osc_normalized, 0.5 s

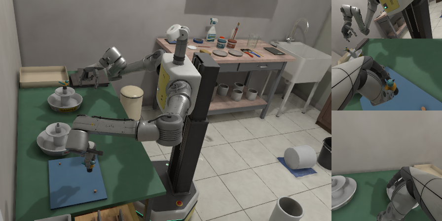R 544 -97 221, 16 46 -87, 94 -33 0, 46, tips 12 8 134, 16 93 135, 7 47 80, -11 43 71. L 530 452 123, 0 0 -100, 24 97 0, 18, tips 16 -33 134, 26 -67 135, 7 -67 135, -11 -46 61. Base. Camera 522 1380 1008, -26 -81 -53, -97 21 15

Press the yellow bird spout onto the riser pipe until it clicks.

[0.000, 0.000, 0.000, 0.000, 0.000, 0.000, 0.12, 0.000, 0.000, 0.000, 0.000, 0.000, 0.000, 0.000, 0.000, 0.000, 0.000, 0.000, 0.000, 0.171, -0.290, 0.154, -0.001, 0.002, 0.560, 0.94, 0.000, -0.002, -0.006, 0.000, 0.000, 0.000, 0.000, 0.000, 0.000, 0.000, 0.000, 0.000, 0.000, 0.000, 0.000]
